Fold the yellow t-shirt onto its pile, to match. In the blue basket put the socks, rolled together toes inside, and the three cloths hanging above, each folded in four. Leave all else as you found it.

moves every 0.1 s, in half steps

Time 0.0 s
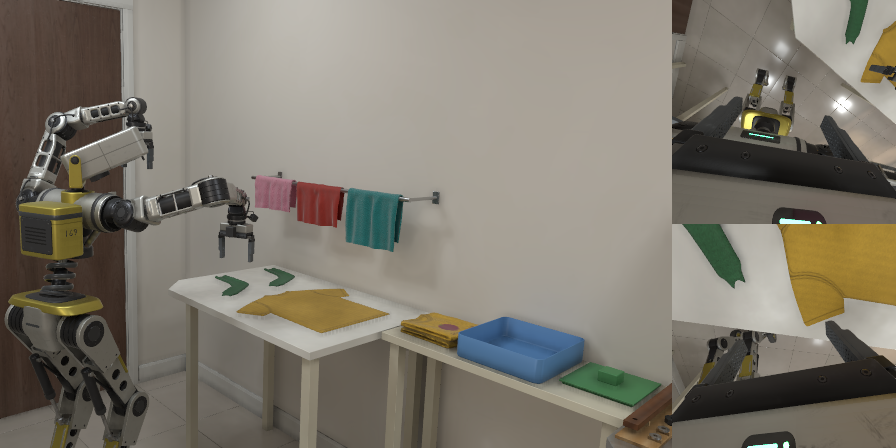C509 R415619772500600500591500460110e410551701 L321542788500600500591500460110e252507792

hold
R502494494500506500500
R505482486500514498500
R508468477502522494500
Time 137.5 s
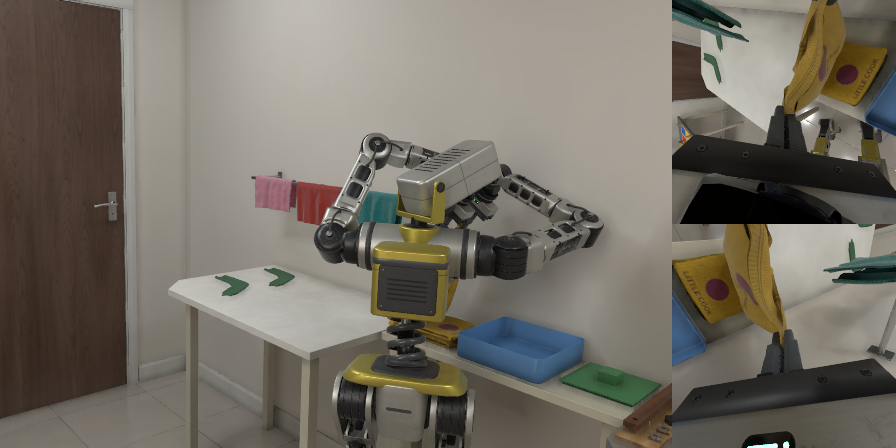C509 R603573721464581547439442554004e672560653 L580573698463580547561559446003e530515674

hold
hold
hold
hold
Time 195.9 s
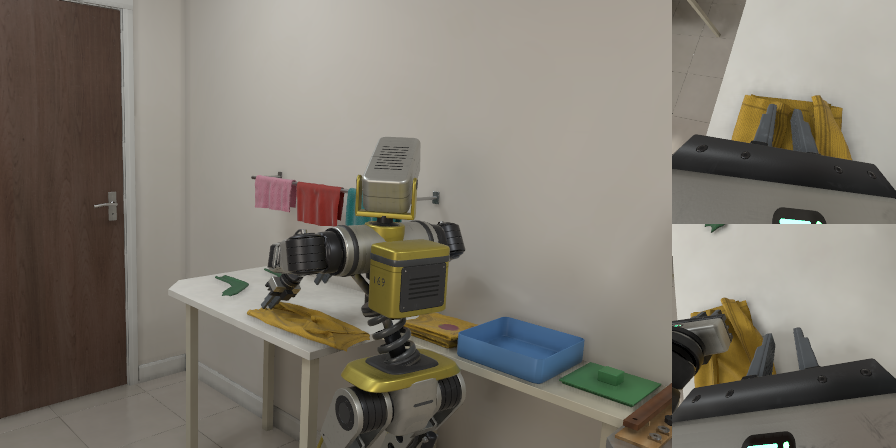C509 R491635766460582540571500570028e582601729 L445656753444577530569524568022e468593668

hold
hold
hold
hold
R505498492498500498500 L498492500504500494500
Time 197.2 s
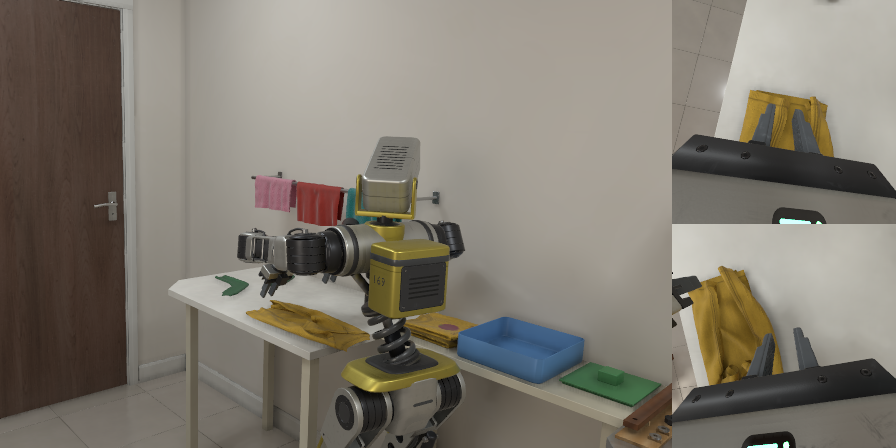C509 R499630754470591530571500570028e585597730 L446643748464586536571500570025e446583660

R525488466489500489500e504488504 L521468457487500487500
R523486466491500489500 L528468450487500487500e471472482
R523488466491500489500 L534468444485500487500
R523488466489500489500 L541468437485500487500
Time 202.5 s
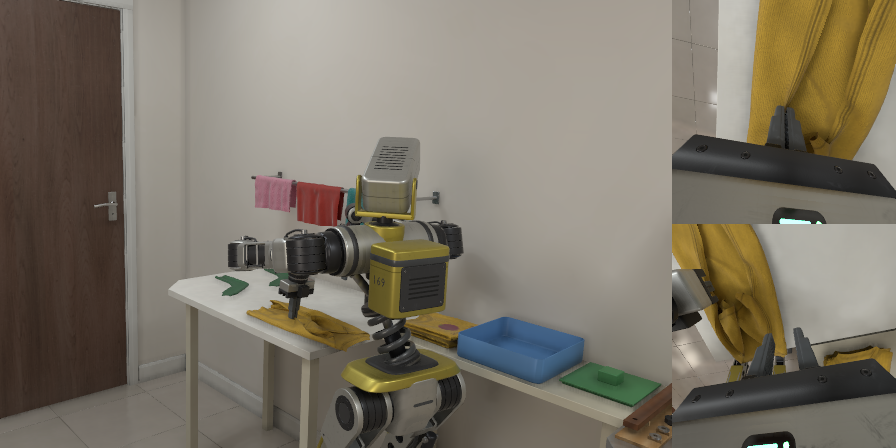C509 R515621730494600506571500570028e588586732 L471654721488599507571504570002e441589655

R500500500 L523506520487500513500
L519510517487500513500
L513514513491500511500
L509512509493500508510
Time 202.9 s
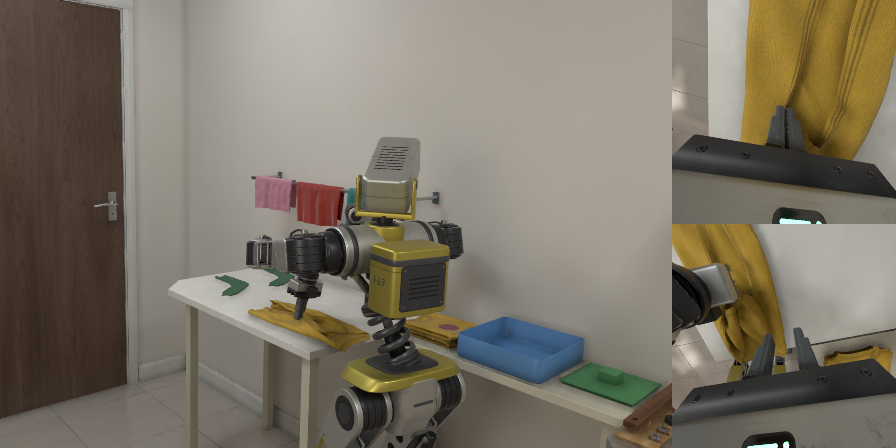C509 R515621730494600506571500570028e588586732 L475657725479598499570516569002e453589663

L506508506498500504509
L504502504500500502507e510492507
L504498504500500500500
L504496504
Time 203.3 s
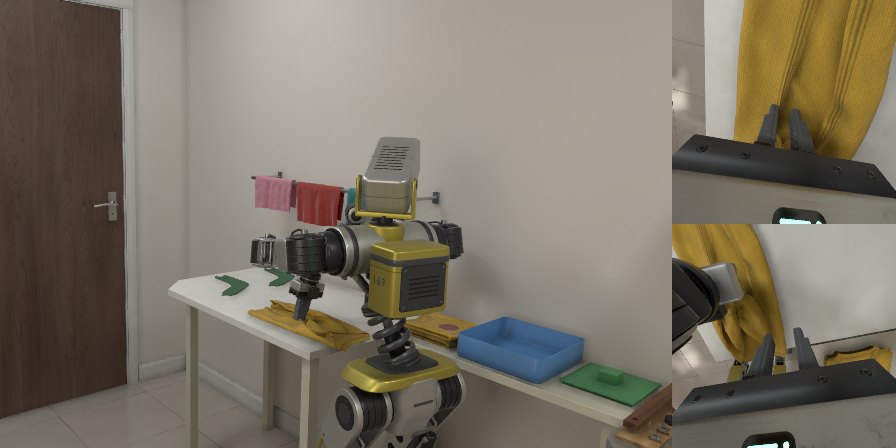C509 R515621730494600506571500570028e588586732 L476657726478597498570518569017e456588665

hold
hold
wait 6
L498488498504500494500
L498474496511500489503
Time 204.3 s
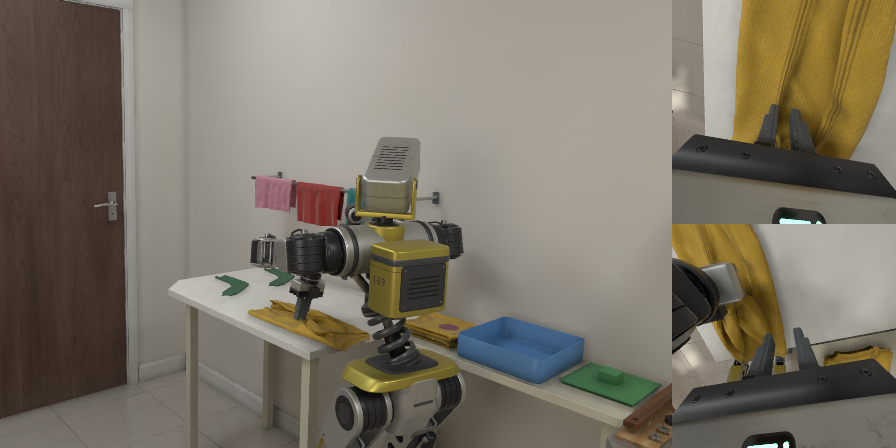C509 R515621730494600506571500570028e588586732 L476656726480598499571516569017e454588664

L494462494517500485500
L495456490517500483500
L495454482511500487500
L498458474503500492503
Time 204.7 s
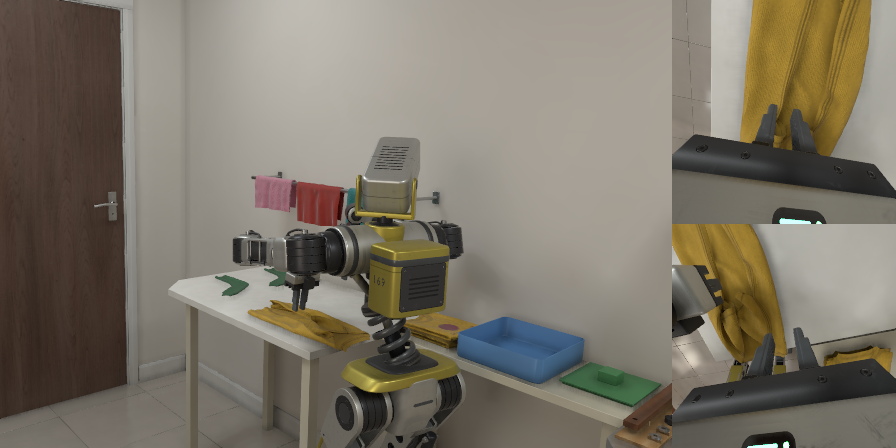C509 R515621730494600506571500570028e588586732 L475647723490599510571500570020e443585657

L505460464
L511460455
L520462443496500498500
L525464436e475478480
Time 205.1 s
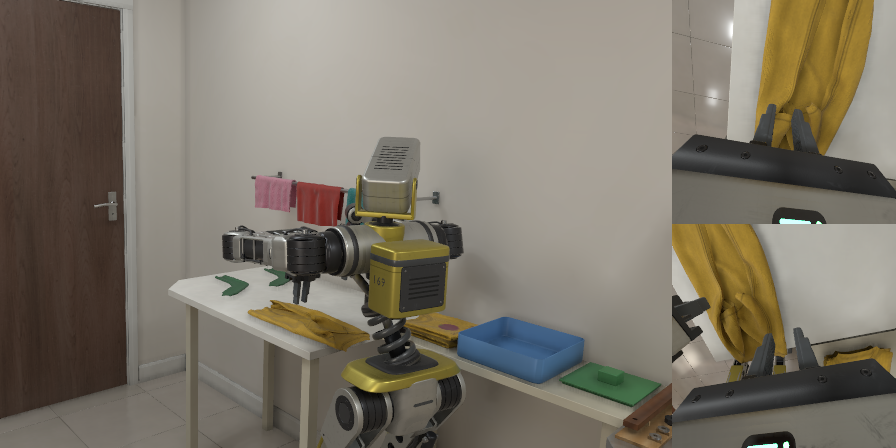C509 R515621730494600506571500570028e588586732 L478639714492599509572499570023e437582653

L529466430496500498500
L536468424496500498504
L538472423
L538476427
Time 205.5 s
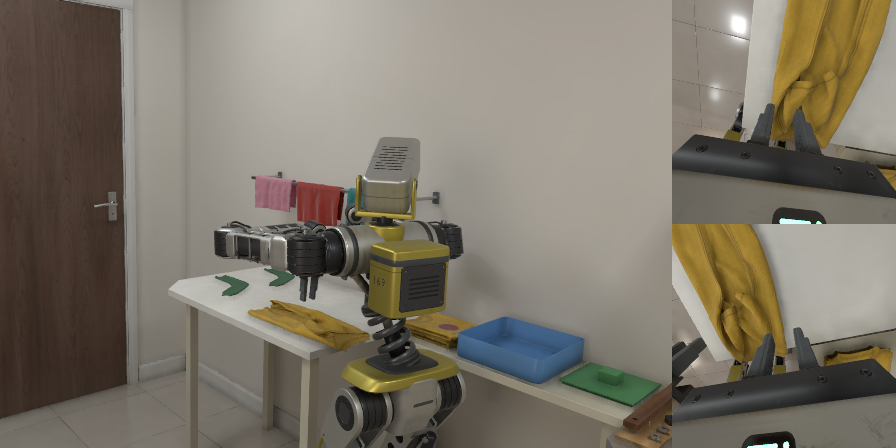C509 R515621730494600506571500570028e588586732 L485632698493599508572500570027e432578649

L533482436
L526488452498498498500
L514494473
L505500490498500500500
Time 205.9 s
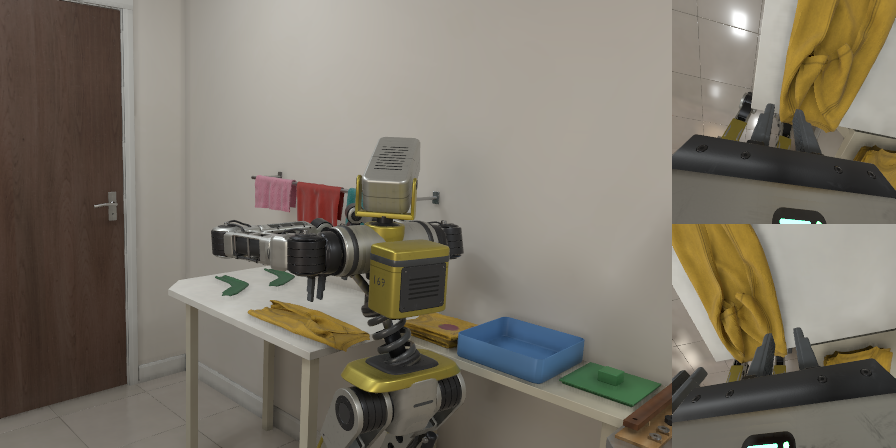C509 R515621730494600506571500570028e588586732 L490629688494600507571499570027e431578647

hold
hold
hold
hold
B496500500
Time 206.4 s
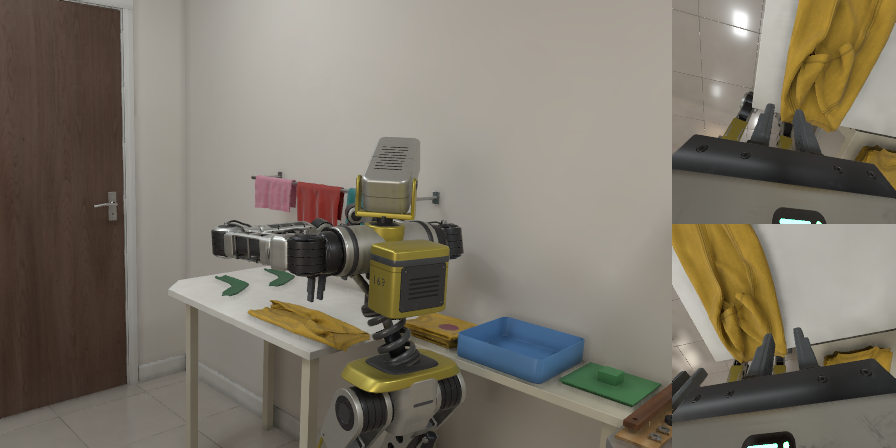C509 R515621730494600506571500570028e588586732 L490629688494600507571500570027e432578648

B484500500
B468500500
L504498496500500500500 B454500500
L502498496 B447500500
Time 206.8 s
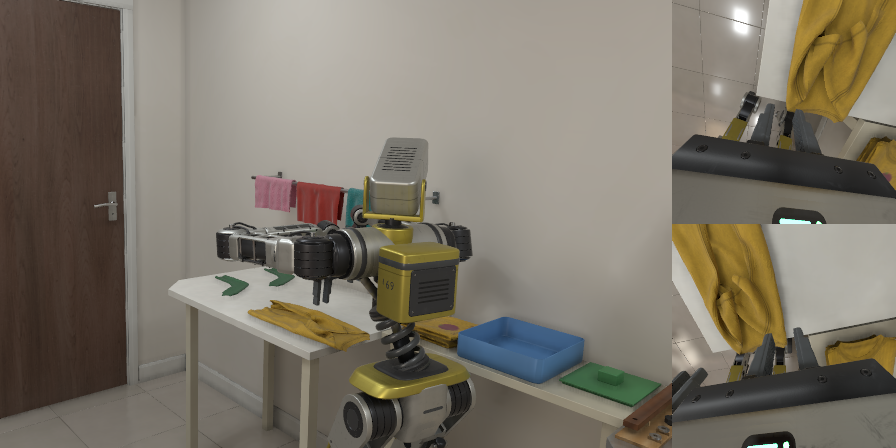C509 R522622720494600506571500570028e594586722 L497629678494600506571500570027e438578638

B447500500
B454500501
B467500501
B484500500
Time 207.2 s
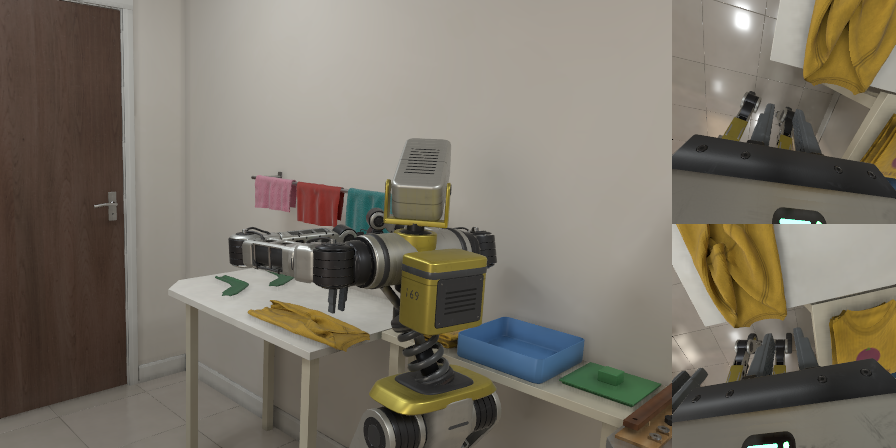C509 R533621703494600507571500571028e605586706 L507629661494600507571500570027e449578621

hold
hold
hold
hold
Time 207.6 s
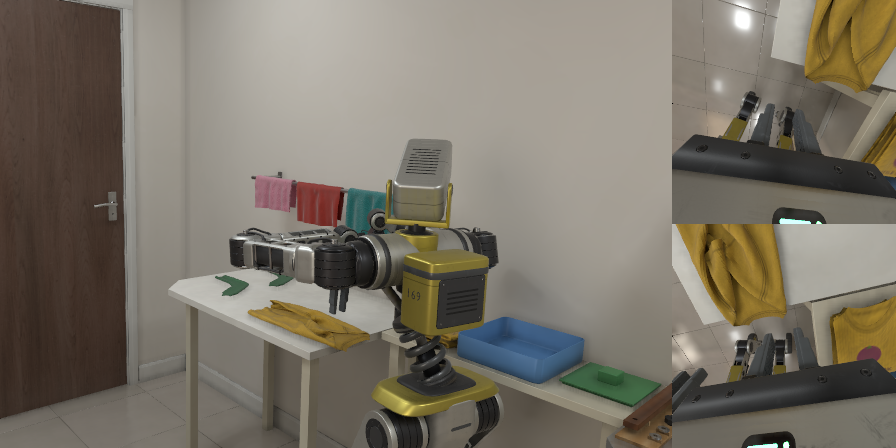C509 R533621703494600506571500570028e605586705 L507629661494600506571500570027e449578621

hold
hold
R502500500504492500500 L500500504500508504500
R504500498510484499504 L502500506499516510504
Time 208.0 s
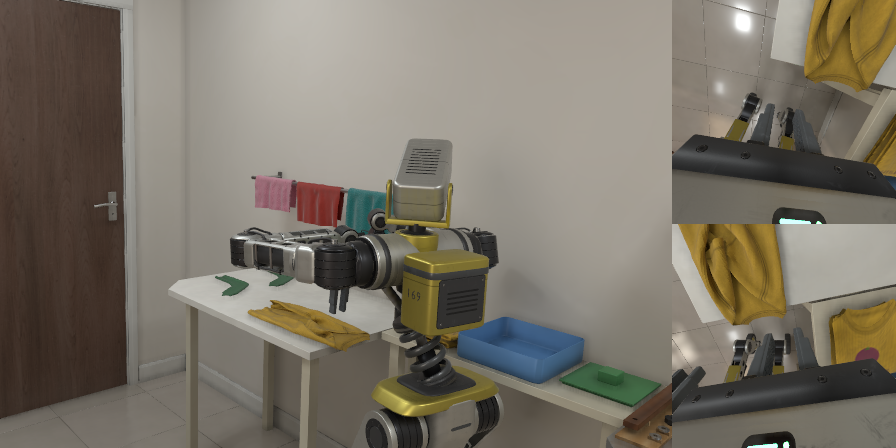C509 R533621703494599508568498573031e605586705 L507629661492599506574502568027e449578621

R504502498516478499500 L503500510499522516500
R504504498518472497503 L503502514499528518503
R504504500520470497500 L503504514499532520500
R504506500520468497500 L503504514499532520503
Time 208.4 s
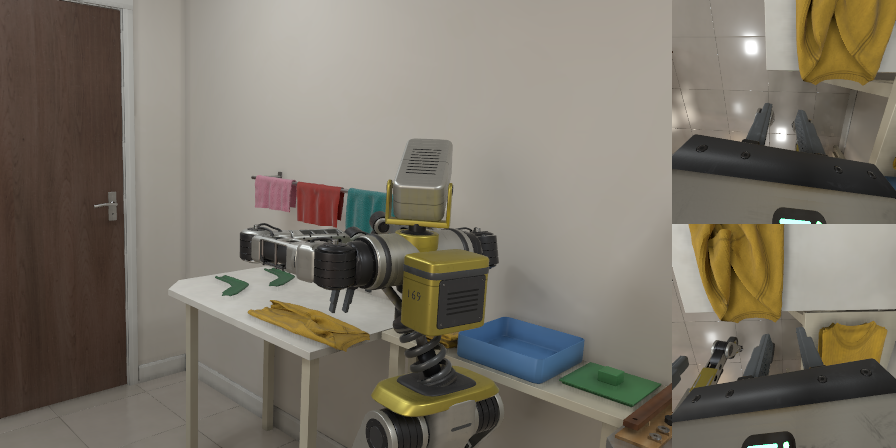C509 R534622703492598521552486584035e607586705 L508629664480598508585513551036e454575626

R504508498520468497500 L503504514499530520500
R504510496520470497505 L503506514499530520503
R504512496518470497500 L503508512499532520500
R504514498518468497503 L503508512499532520500
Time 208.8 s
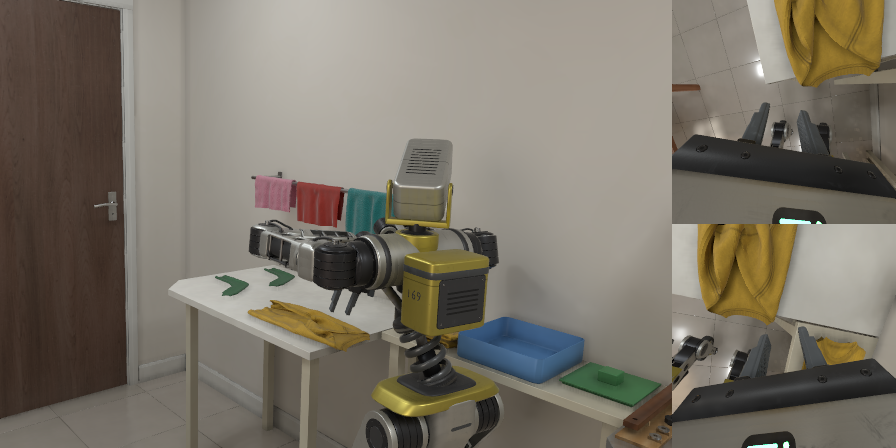C509 R535625702488594532531473591043e609586705 L509631667468594513592527530039e460573631

R502516498520468499500 L503510512499532520500
R502518496520468499500 L503510510499532520505
R502518496520470497500 L503512510499530520500
R502520496520470497505 L503514510499530520503
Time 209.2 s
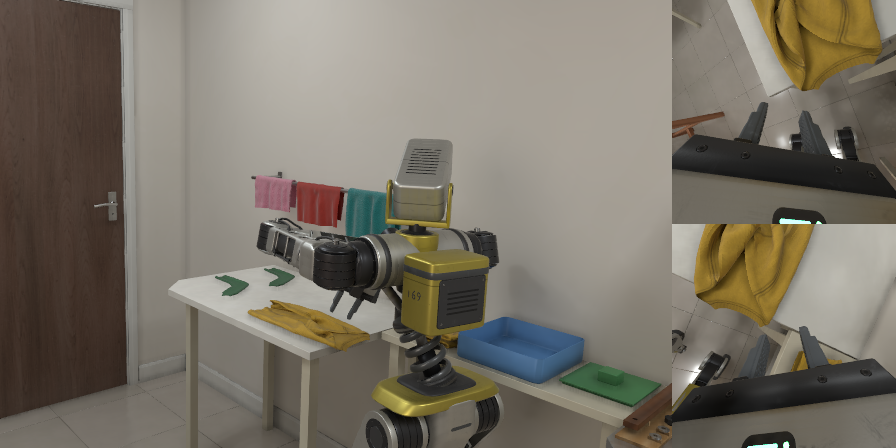C509 R535628702480588543509458591048e613587704 L509633669458589520591541508047e465572634

R500522496520468497500 L503514510499532520500
R500522496520468497500 L503514510499532520500e527488514
R500524496518470497500 L503516510499532520500
R500526496518470499505 L503518510499530520505
